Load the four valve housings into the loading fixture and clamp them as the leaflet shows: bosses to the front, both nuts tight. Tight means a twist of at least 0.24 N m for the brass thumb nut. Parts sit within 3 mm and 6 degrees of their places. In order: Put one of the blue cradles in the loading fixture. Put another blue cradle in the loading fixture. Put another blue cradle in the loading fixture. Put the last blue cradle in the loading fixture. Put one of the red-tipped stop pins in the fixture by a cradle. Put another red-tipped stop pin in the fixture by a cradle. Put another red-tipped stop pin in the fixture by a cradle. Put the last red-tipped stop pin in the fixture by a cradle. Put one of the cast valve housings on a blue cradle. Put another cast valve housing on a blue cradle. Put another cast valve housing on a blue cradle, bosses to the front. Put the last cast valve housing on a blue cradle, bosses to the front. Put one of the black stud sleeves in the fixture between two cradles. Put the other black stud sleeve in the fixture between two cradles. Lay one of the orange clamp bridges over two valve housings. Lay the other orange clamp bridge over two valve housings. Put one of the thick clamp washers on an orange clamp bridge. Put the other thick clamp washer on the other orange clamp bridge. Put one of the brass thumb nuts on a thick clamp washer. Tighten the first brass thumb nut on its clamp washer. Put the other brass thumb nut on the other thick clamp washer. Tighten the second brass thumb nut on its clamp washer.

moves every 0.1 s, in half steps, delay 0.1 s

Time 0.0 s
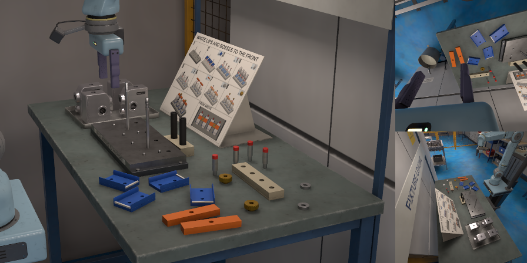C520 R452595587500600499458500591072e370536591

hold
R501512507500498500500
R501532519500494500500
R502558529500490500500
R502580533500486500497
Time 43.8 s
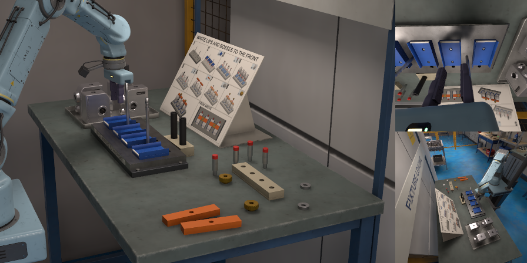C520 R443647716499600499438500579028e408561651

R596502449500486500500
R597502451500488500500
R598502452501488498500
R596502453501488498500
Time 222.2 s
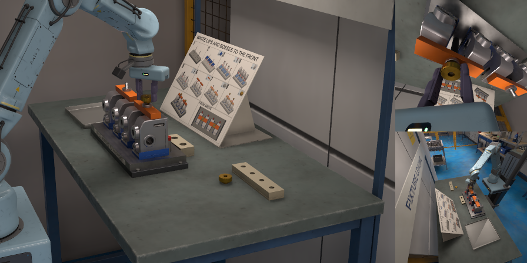C520 R462638690500600500423500564033e419555627

R513500510499614502500
R514500508501614503500
R514500504500612500500e481510526
R516500500500614500500e479508525
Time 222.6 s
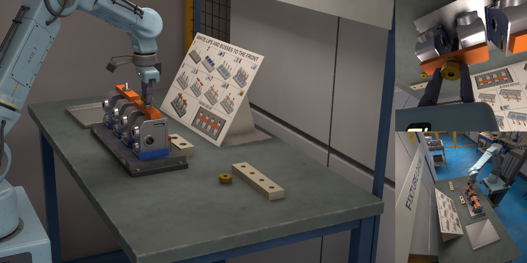C520 R464638692500600500489500599033e416557633

R515500497502616501500e483508522
R516500493502620501500
R512500491502618501500
R510500487499620502500
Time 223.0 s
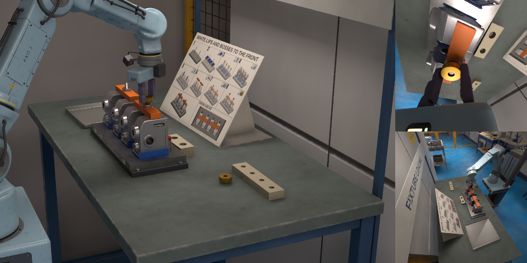C520 R468638690500600500577500564033e412559637

R506500485499618502500
R505500484500620500500
R500500484499620502500
R496500484499618502500
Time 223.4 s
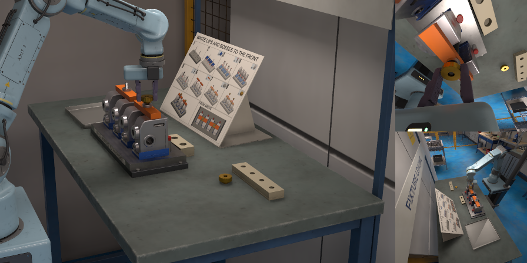C520 R469638687500600500598500480033e406560641

R492500486501618503500
R493500489501592503500
R496500495499544502500
hold
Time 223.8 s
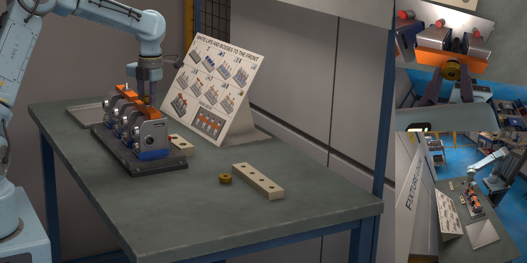C520 R468638685500600500574500433033e401561645

hold
R501498498500500500510
R504498498500492500508
R508498502500450500500
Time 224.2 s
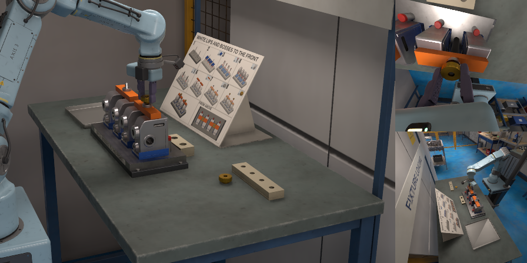C520 R468638685500600500578500438041e401561645

R509500512500404500500
R508500518500384500500
R502500520500380500500
R498500520500380500500
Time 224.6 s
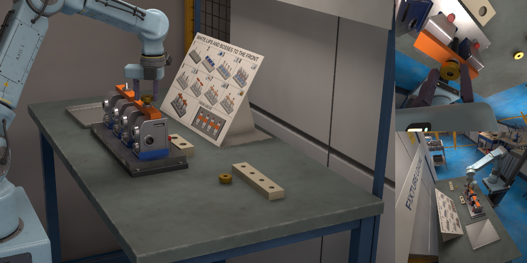C520 R469638688500600500600500507041e408560641

R494500518501380498500
R490500517503382499500
R487500515500380500500
R484500512500380500500
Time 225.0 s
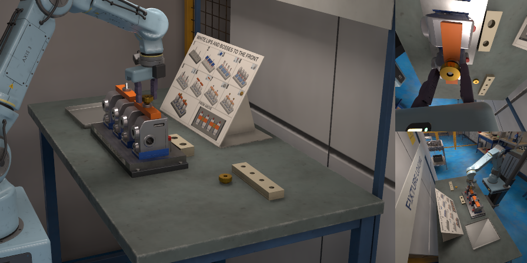C520 R467638692499600500547500588041e413559637

R480500507500380500500
R479498500500380500500
R480500498501382498500
R482500494501384498500
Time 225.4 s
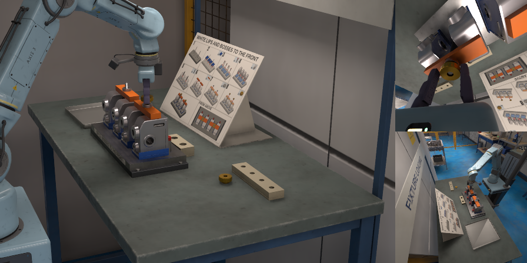C520 R463638692499600501471499596041e417557632

R483500490500388500500
R486500488500388500500
R490502485500388500500
R494500483501390498500
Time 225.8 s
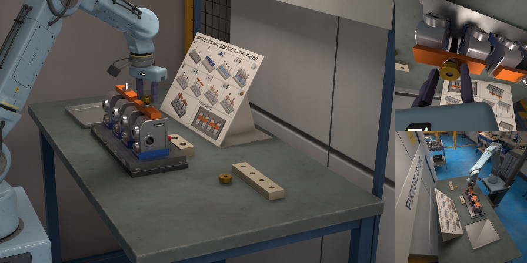C520 R460638690499600500409499541041e420555626

R497500482501392498500
R499500481500394500500
R504502481500394500500
R507500483500392500500
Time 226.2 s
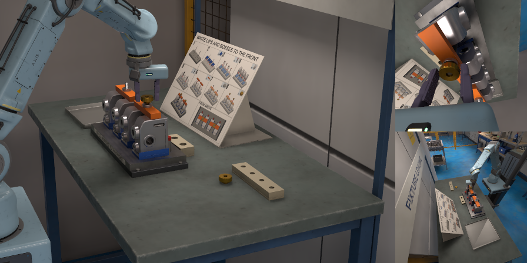C520 R460638686499600500407499462041e424554620

R511500485501394498500
R513502489500396500500
R516500493500396500500
R517500498500400500460
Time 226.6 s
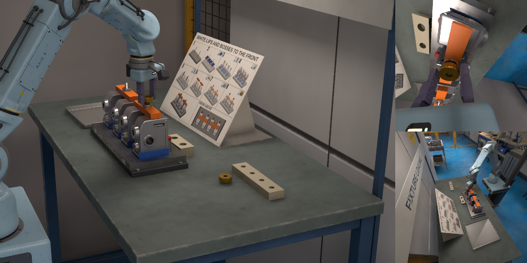C520 R463638683500600500461500408041e429555616

R512500500500430500500
hold
R500500500500496500500
hold
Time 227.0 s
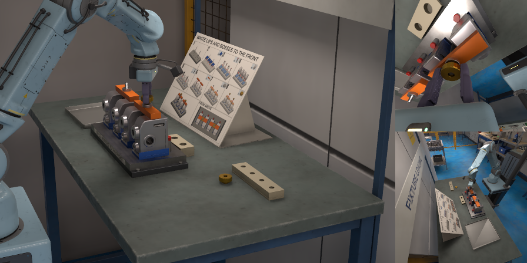C520 R465638684500600500492500400033e432556615

hold
R498500496500504500500
R494500499500536500500
R487500502500578500500
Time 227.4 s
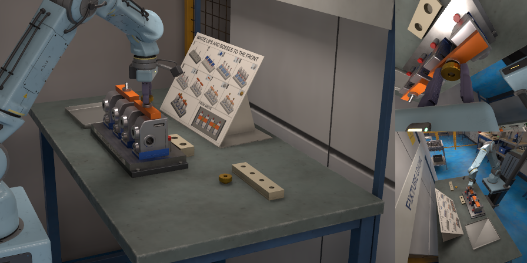C520 R464638684500600500474500403032e431555615

R485502505500600500500
R486502508500608500500
R489500512500608500500
R490500513500610500500
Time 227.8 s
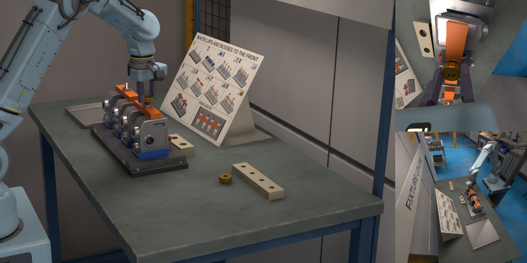C520 R461638686500600500413500450032e426554619

R494500515500610500500
R498500515500610500500
R500500516502610501500
R503500515502612501500
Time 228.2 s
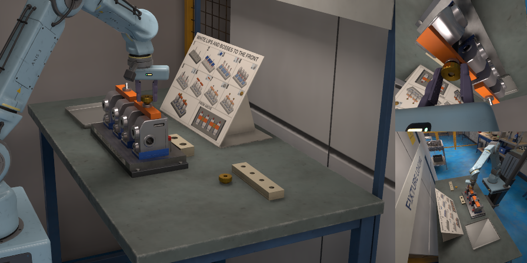C520 R461638689500600500405500530032e421554624

R505500515499612502500
R509500512499614502500
R513500510502612501500e481508528
R515500506502614501500
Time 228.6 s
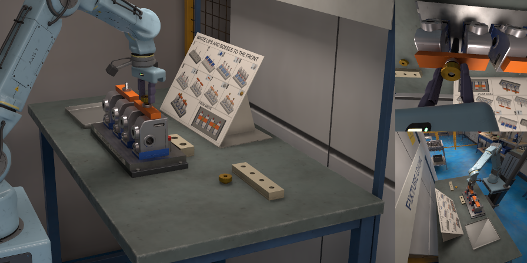C520 R463638691499600500460500592032e417556630

R516500505500618500500
R516500500500618500500
R516500496502618501500
R516500493499620502500
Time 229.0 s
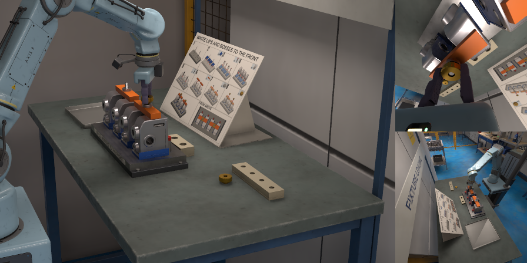C520 R466638692499600500535500594032e414558635

R513500489499620502500
R510500487500618500500
R507500483500620500500
R503500483499620502500
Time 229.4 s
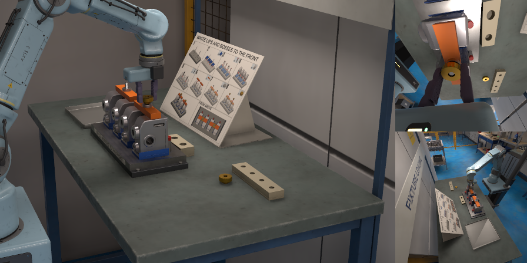C520 R469638688500600500598500520032e409559639

R500500484499618502500
R496500484499618502500
R493500484499618502500
R494500490499584502500
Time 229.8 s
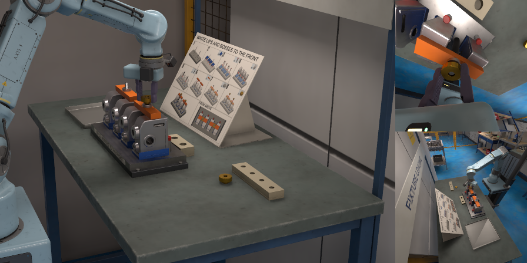C520 R468638685500600500584500446032e403561644

R498500496500536500500
hold
hold
R501498498500500500510
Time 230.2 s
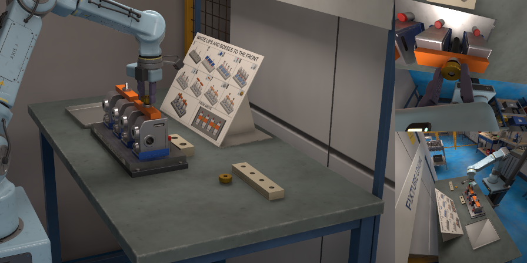C520 R468638685500600500574500433032e401561645

R504498498500492500500
R508498502500450500500
R509500512500406500500
R508500518500386500500
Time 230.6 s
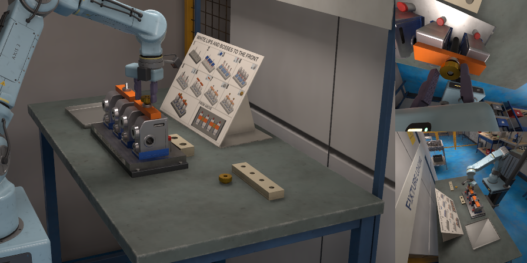C520 R469638686500600500593500463042e405560642

R502500520501380498500
R498500520501382498500
R493498519500382500500
R490500517500382500500
